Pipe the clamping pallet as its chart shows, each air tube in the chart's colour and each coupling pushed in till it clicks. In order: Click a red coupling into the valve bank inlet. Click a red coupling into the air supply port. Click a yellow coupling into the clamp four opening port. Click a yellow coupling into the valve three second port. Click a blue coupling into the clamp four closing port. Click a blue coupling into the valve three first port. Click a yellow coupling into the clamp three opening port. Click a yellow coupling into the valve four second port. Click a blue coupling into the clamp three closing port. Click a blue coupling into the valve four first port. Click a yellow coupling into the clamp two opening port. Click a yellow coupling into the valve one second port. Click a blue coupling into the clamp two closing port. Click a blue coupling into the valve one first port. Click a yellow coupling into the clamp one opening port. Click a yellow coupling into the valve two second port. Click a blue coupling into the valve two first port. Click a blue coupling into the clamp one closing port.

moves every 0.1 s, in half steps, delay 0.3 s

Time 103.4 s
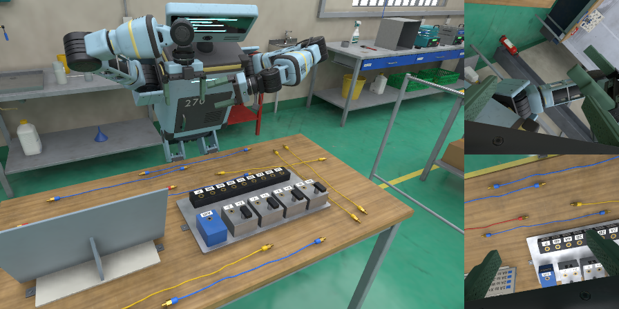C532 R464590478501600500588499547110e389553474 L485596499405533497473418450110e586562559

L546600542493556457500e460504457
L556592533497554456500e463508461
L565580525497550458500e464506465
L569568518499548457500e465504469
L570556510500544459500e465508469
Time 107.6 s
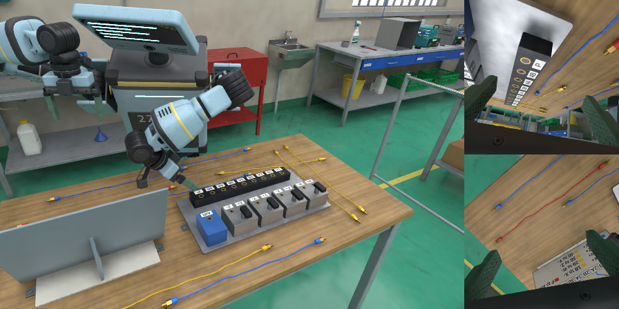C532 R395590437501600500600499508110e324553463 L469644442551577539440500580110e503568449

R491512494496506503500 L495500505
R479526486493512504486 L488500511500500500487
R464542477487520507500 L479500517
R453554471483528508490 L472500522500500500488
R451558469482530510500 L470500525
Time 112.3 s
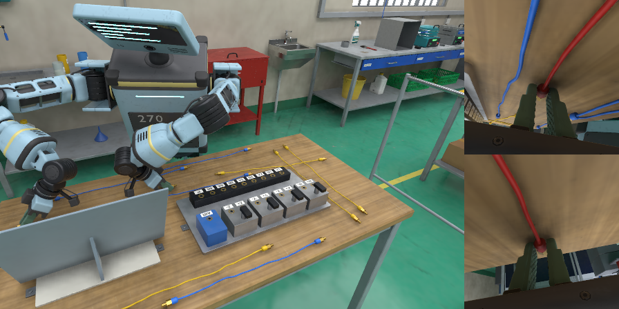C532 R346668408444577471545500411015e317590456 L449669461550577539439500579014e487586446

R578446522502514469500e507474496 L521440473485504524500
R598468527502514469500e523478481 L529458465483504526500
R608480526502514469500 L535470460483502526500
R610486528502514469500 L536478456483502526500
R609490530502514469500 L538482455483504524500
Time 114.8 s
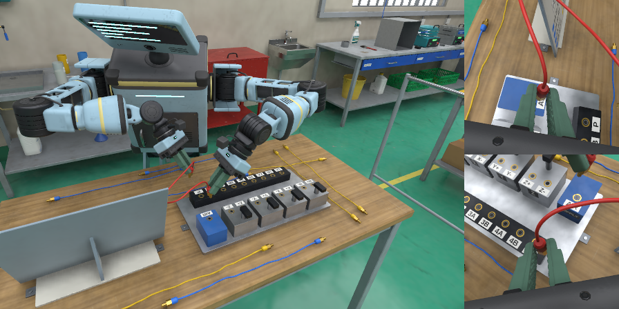C532 R474635440558577473465494407015e368591434 L490633410443576468452502588014e571585486

R498532498498504492500e491536506 L500524500e500510502
R498512500 Le500498500
L498498500
hold
hold
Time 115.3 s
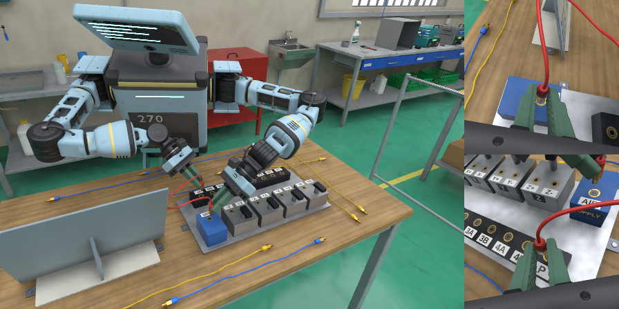C532 R480649441569565468457501410015e369610435 L491646408433564462453503588014e574595490

hold
L500500500
hold
hold
hold
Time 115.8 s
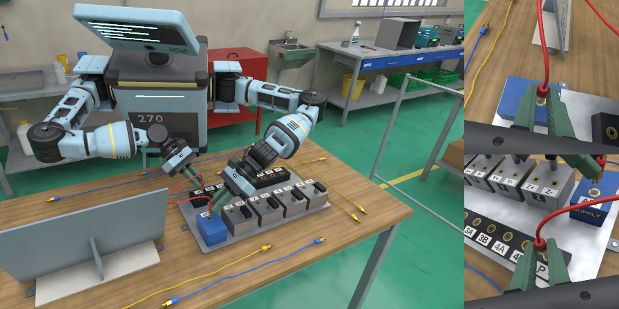C532 R480649441569565467457501410015e369610435 L491646408434564462453503588014e573595489

R500510498 L494508501
R499518496500500498500 L491514504500502502500
R499520496 L493516504
R499516496 L500514500500500500500
R500516500 L502514500
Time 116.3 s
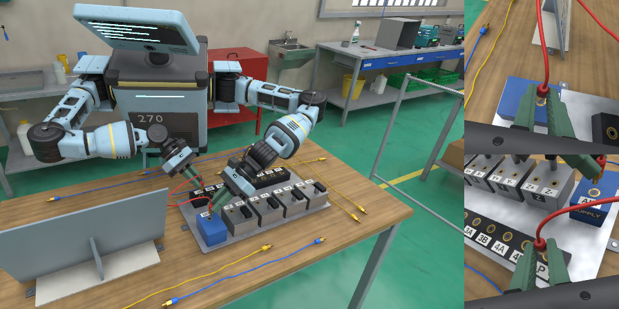C532 R480650440569565467457501410015e369610436 L490646408434564462453503588014e573595489

R500516500 L500516500
R500520500 L500520500
R500528500502500502500 L500526500502500500500
R500532500503500504500e504508501 L500532500504500497500
R500534500503500505500 L500534500505500495500
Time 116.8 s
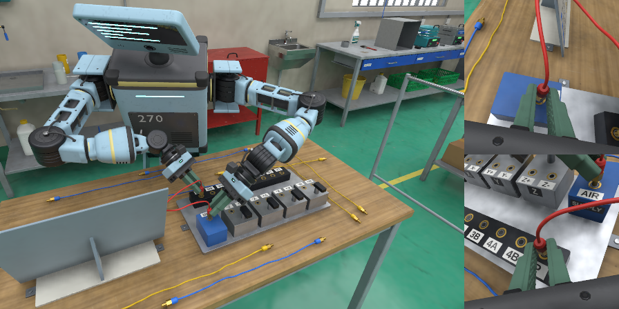C532 R480654440570564467456501410015e368614436 L490650409433564462453503588014e573597488

R502534500506500507500 L500534500
R500522500 L500522500
R500512500505500505500 L502512500504500497500
R500500500502500502500 L500500500502500500500
R500498500 L500498500
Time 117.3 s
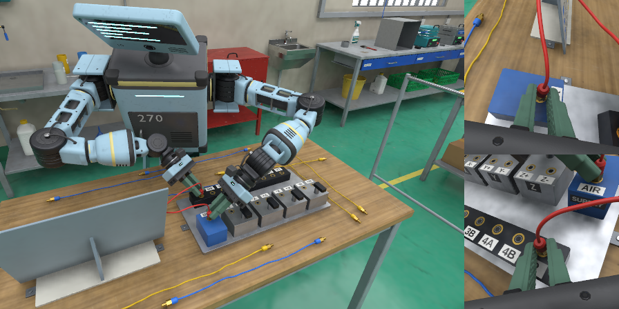C532 R480657440570563466456501410015e368616437 L489653409433564462453503588014e572598488

hold
hold
hold
R500498502500500500511 L500496500500500500511
hold
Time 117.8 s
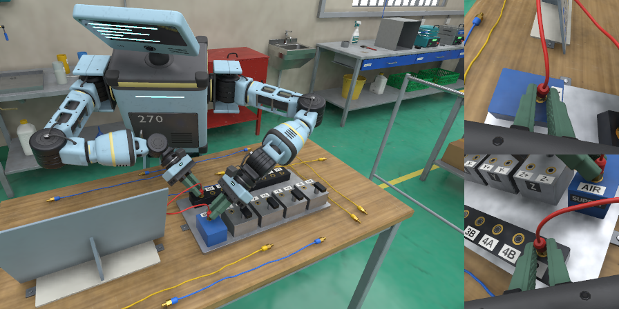C532 R480657440570564467456501410015e368616437 L489653409433564462453503588014e573598488

hold
R500500500
R498498500 L502500502
R487482505 L507482505
R474462512e478470494 L514456507
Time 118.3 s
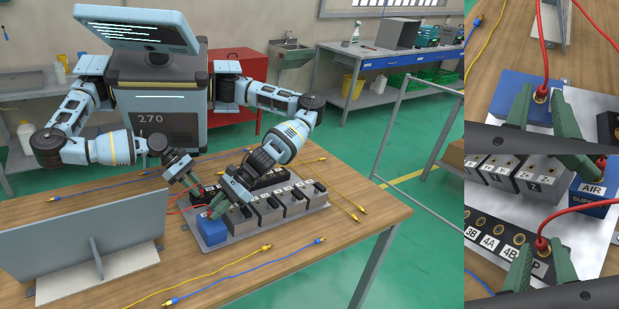C532 R480657440569564467456501410026e368616437 L489652409433564462453503588025e573598488

R455440520501498504500e466448493 L523428514e514470530
R439430523500496508500e454434495 L530410518e516466538
R430444525497492517500e453424498 L532402518
R423464522498486529503 L533404513503502495500
R424482518499484535500 L534414505509500484500
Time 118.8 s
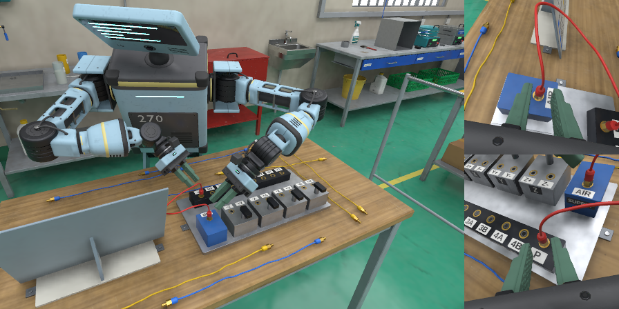C532 R473647443569565468457501410026e363610436 L493641411433564462453503588025e575594492

R430490517499484535500 L531426493513500475500
R430494515497482535500 L527442484516500470500
R430494515497482535500e478436513 L526456480518500468500
R431494512500482537500 L525462481520500467500
R430492509500484537503 L525464481520500467500
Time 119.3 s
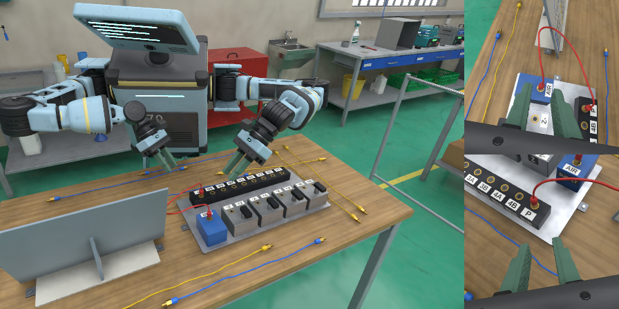C532 R453639449553581474470489405029e353590437 L502618412442574467453503588025e576585496

R431492502497484535500 L525470481517500466500e458448454
R430492496497482535500 L525476481517498466500
R430492490499482535500 L526484480518498468500
R433490481499484535500 L526492478518500468500
R433490475497484535500e485470515 L526508478518500468500
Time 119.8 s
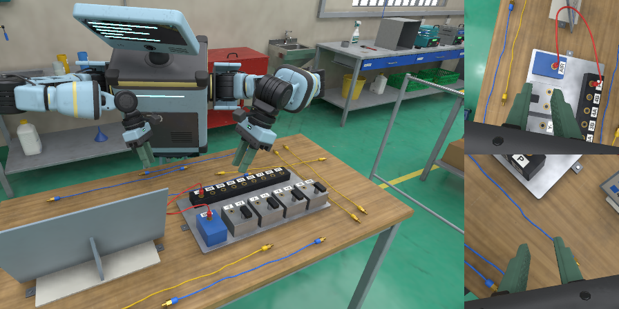C532 R434637451529593479491481402032e346576440 L509608407468593481454502589025e567573484

R432488469497484535500 L528518478517500466500
R433488465497484535500 L528532480517500466500
R434488459497484535500 L528546478518498468500
R434488450497484535500 L530564477518498468500
R437486444497484535500 L530578477518500468500
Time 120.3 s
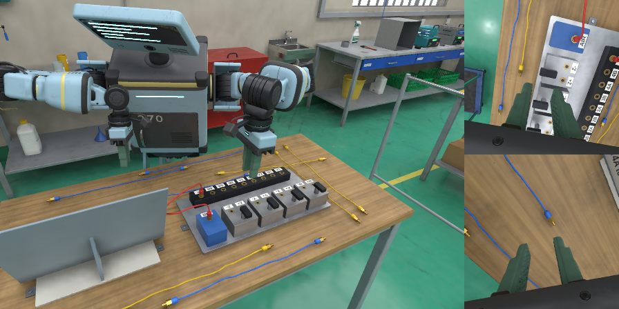C532 R416634445501598480513480403032e341569445 L516609401498600497454501589025e554565472

R438486437497484535500e498482509 L530588475518500468500
R439484435497484535500 L530592475518500468500
R439484433497484535500 L528596478517500466500
R439486433497484535500 L526598480516500468500
R439486431497484533500 L521600485516500470500
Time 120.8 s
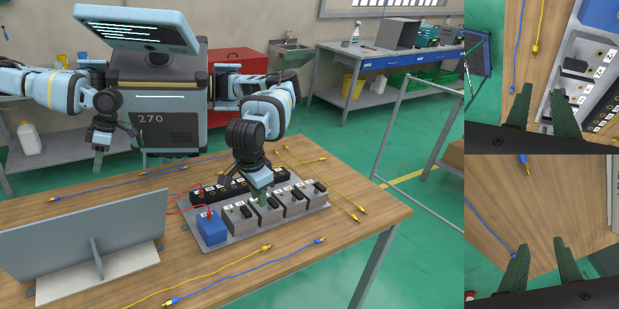C532 R398630431473593476533486407032e338566447 L525629395527595515453500588025e541570460

R441484433497482533500 L514598491516500470500
R452486445498486527500 L507580496512500477500
R465490460498490519500 L504558499507500484500
R483494479498494511500 L502532502502500491500
hold
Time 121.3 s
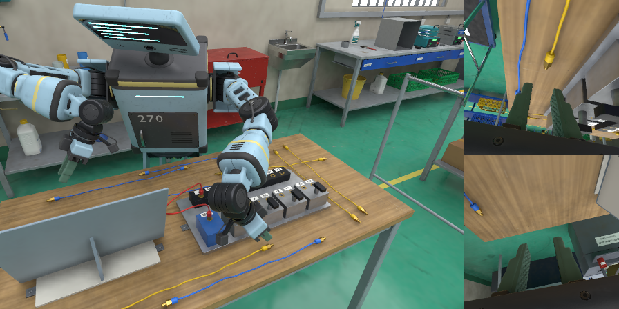C532 R382626413450581469550498414032e337564448 L530654391553580529453499588025e523588448

R500500500498500500500
hold
R500500500
L503508504500494500500
L504516507500488500503
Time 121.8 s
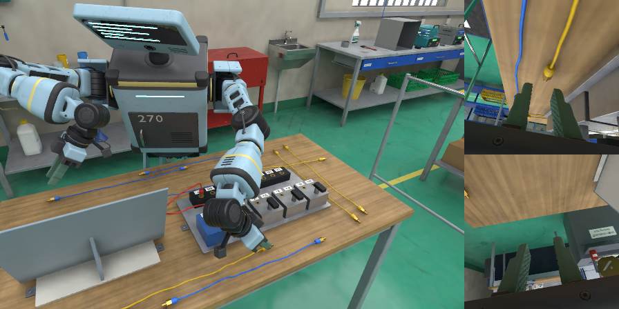C532 R378625409446577466553500415032e337564449 L531660392557576530453500588025e517595446

L504524509500486500500
L504526511500486500500
L506528509500490500500
L506526507500494500500
L505522505
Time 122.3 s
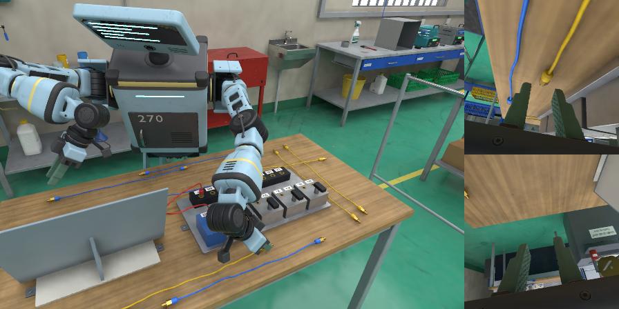C532 R379625409446577466553500415032e337564449 L531664393554576535446500584028e516598446

L505516503
L502510502
hold
hold
L500498500500500500472
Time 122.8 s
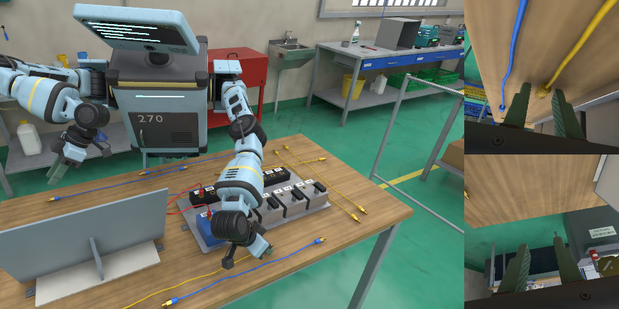C532 R379625409446577466553500415032e337564449 L533670395553576537442500582028e516603447

hold
L500500500
hold
hold
hold
R500480500 L500484500
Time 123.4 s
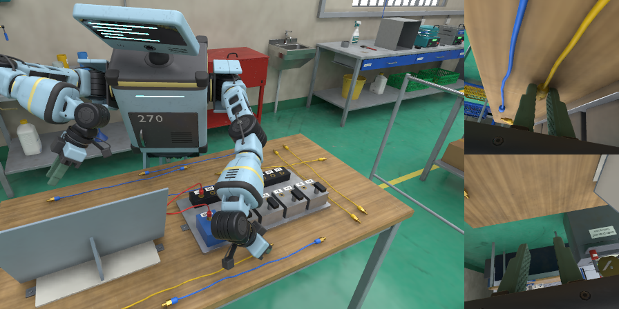C532 R379625409446577466553500415032e337564449 L533670395553576537442500582014e516603447

R500456500e501470514 L500462500
R500428500e506440527 L500436500
R500410500e507438531 L500424502
R500398500e502450530 L500414500
R500404500e501462526 L500420500e507448505
R500420500 L500432500
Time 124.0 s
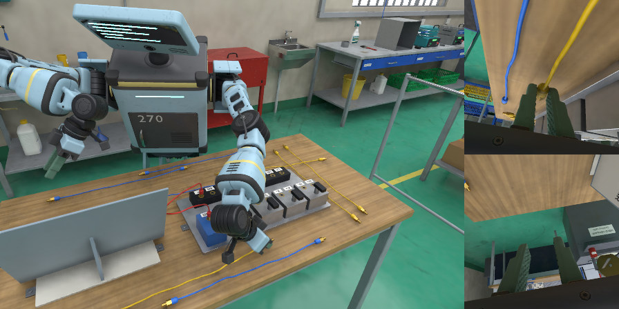C532 R378617409446577466553500415032e337557452 L533662395553576537442500582014e518597447

R500444500 L500452500
R500472500 L500476500
R500490500
R500500498
hold
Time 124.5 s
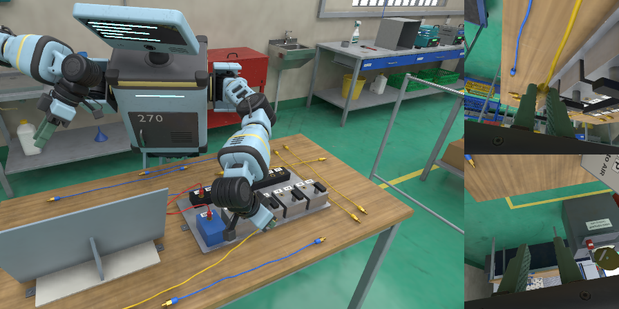C532 R379594410446577466553500415032e338547458 L533643395553577537442500582014e521585448

hold
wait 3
R502502502
hold
R500500500
hold
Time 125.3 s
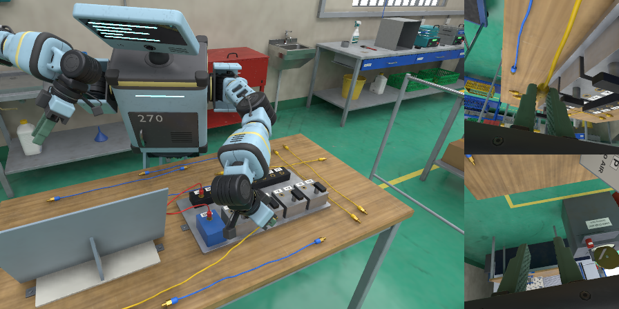C532 R379593409446577466553500415032e338547458 L533642395553577537442500582014e521585448

B500502505
B501506518
B503511535
B505516551
B506519560
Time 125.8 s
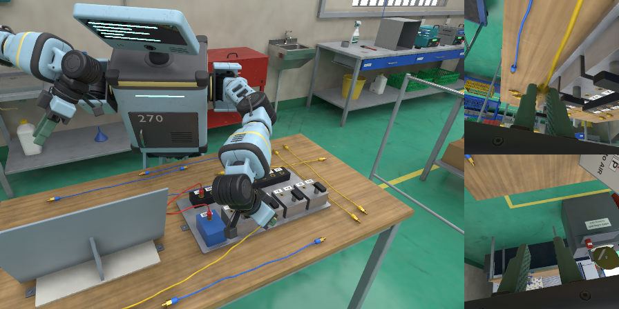C532 R380593409446577465554500416032e338547458 L534642396552576538441500581014e522585448

B506520561
B505518557
B504514545
B502509528
hold
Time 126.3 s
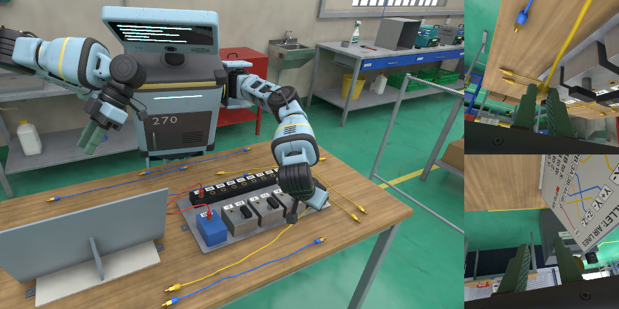C532 R417593399454577455570500428032e363547440 L570643417544577547426500568014e545585464

R494500499500500500500
hold
R500500500
hold
hold
